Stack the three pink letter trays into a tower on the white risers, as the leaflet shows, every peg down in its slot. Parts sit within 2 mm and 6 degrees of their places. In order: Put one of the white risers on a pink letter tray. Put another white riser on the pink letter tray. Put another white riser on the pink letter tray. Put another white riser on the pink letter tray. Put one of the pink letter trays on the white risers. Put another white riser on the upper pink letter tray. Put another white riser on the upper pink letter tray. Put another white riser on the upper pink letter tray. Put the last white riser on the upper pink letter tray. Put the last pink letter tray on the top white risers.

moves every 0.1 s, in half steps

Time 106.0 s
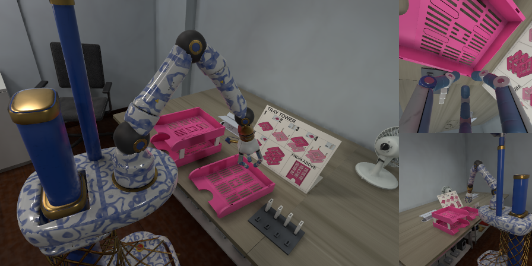C534 R572662436531595504580471553026t500479646i518511646m482510646e496542431

R531514461494452502500
R533514460494452502500
R531516461494452502500
R531516461494452500500e540518455
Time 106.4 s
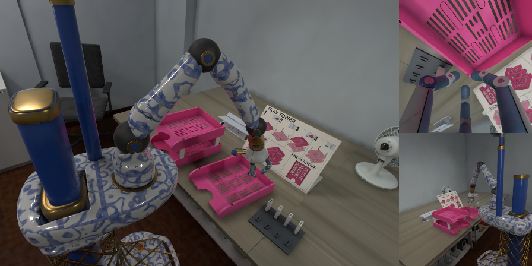C534 R579665428527596510557476579026t500479646i518511646m482510646e507544418

R531514461493452499500e536520457
R531516461493452499500
R532516458493452499500
R531516461493452499500
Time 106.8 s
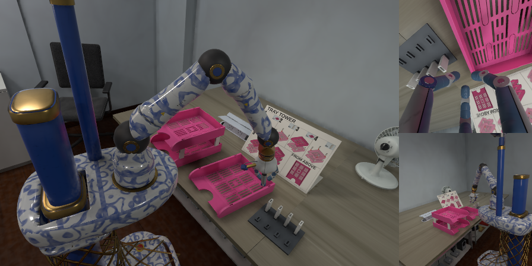C534 R585669419523596513526481595026t500479646i518511646m482510646e514549409

R530514463492452497500
R530514463494452496500
R529516462496454495500
R526518465496462495500
